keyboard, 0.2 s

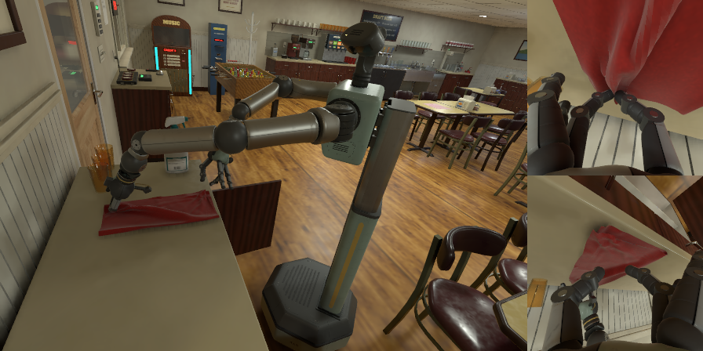R -166 581 937, -31 81 -50, 84 0 -54, 30, tips 0 -25 145, 23 103 129, 0 23 146, -23 95 136. L -482 632 781, -48 88 7, 27 23 -94, 0, tips 0 8 146, 23 -78 145, 0 -8 149, -23 -78 145. Camera 1562, 5 49 87, 99 -11 0

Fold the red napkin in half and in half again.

R> x1 L> a2 f2 w2 k3 q1 l1
